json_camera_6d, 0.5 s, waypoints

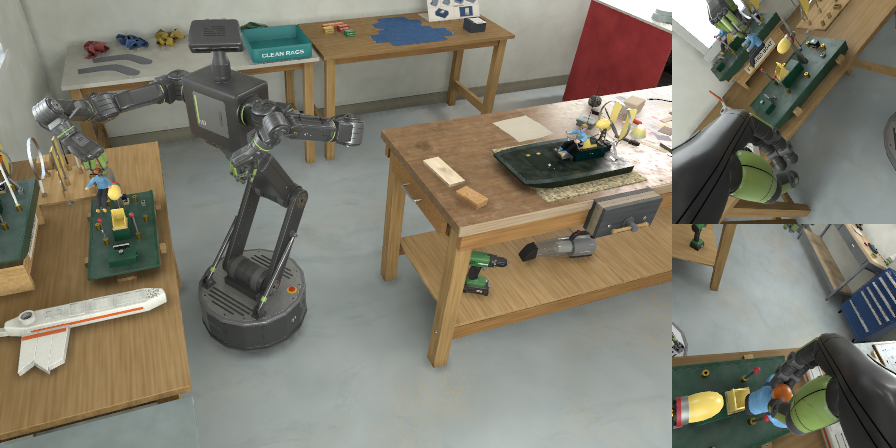R -752 -168 1699, -2 75 66, 93 26 -26, 11, tips 15 32 124, 24 55 125, 7 60 126, -10 43 56, -22 42 51. L -279 -142 1681, -1 78 63, 100 3 -1, 5, tips 15 -37 125, 24 -57 126, 6 -57 125, -10 -40 66, -21 -39 60. Base. Camera 1231, 1 -78 -62
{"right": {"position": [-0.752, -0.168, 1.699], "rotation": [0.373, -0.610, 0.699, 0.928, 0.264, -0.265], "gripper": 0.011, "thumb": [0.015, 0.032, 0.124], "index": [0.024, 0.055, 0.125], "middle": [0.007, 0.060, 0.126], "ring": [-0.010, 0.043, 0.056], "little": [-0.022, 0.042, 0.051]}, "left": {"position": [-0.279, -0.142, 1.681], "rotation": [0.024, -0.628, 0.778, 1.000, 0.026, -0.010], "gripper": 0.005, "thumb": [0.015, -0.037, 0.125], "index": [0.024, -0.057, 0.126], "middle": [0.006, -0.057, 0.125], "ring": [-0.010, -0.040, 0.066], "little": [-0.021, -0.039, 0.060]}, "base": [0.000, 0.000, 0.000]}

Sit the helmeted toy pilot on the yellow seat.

{"right": {"position": [-0.725, -0.104, 1.734], "rotation": [0.230, -0.635, 0.738, 0.973, 0.176, -0.152], "gripper": 0.000, "thumb": [0.017, 0.049, 0.118], "index": [0.022, 0.047, 0.122], "middle": [0.005, 0.048, 0.120], "ring": [-0.010, 0.042, 0.057], "little": [-0.021, 0.042, 0.051]}, "left": {"position": [-0.280, -0.142, 1.681], "rotation": [0.024, -0.628, 0.778, 1.000, 0.026, -0.010], "gripper": 0.006, "thumb": [0.015, -0.036, 0.125], "index": [0.024, -0.057, 0.126], "middle": [0.006, -0.057, 0.125], "ring": [-0.010, -0.040, 0.066], "little": [-0.021, -0.040, 0.059]}, "base": [0.000, 0.000, 0.000]}
